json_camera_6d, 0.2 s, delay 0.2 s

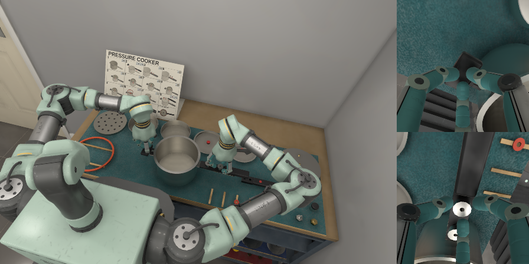R 92 139 1001, -7 64 77, -53 62 -57, 31, tips 0 -23 147, 20 12 146, -21 12 147. L -222 63 1040, -7 64 76, 70 -52 49, 12, tips 0 14 146, 12 -7 146, -12 -7 146. Base. Camera 976, 7 -64 -76
{"right": {"position": [0.092, 0.139, 1.001], "rotation": [0.844, 0.449, -0.294, -0.532, 0.625, -0.572], "gripper": 0.031, "thumb": [0.000, -0.023, 0.147], "index": [0.020, 0.012, 0.146], "middle": [-0.021, 0.012, 0.147]}, "left": {"position": [-0.222, 0.063, 1.040], "rotation": [-0.712, -0.568, 0.413, 0.699, -0.516, 0.495], "gripper": 0.012, "thumb": [0.000, 0.014, 0.146], "index": [0.012, -0.007, 0.146], "middle": [-0.012, -0.007, 0.146]}, "base": [0.000, 0.000, 0.000]}

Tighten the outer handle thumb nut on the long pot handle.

{"right": {"position": [0.092, 0.140, 1.003], "rotation": [0.844, 0.450, -0.292, -0.531, 0.625, -0.572], "gripper": 0.020, "thumb": [0.000, -0.018, 0.147], "index": [0.016, 0.009, 0.147], "middle": [-0.014, 0.008, 0.146]}, "left": {"position": [-0.223, 0.067, 1.044], "rotation": [-0.711, -0.568, 0.414, 0.699, -0.512, 0.499], "gripper": 0.015, "thumb": [0.000, 0.016, 0.147], "index": [0.014, -0.006, 0.147], "middle": [-0.013, -0.007, 0.147]}, "base": [0.000, 0.000, 0.000]}
